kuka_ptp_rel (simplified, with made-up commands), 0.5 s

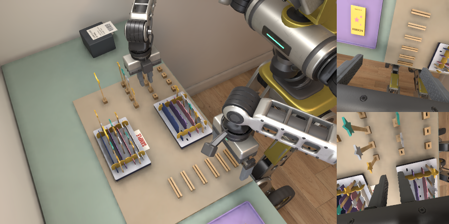R joints 112 45 -112 101 -75 81 -37, 450 -205 143, -1 1 -100, -100 1 1, 20. L joints 118 50 -102 109 -70 93 -124, 404 207 221, 0 0 -100, -2 -100 0, 110. Torso joints 379. Base. Camera 684 481 920, -24 -55 -80, -88 47 -6

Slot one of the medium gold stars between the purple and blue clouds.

R: PTP_REL {A1 -2.96, A2 -2.98, A3 0.72, A4 -11.26, A5 0.15, A6 0.76, A7 -7.83}
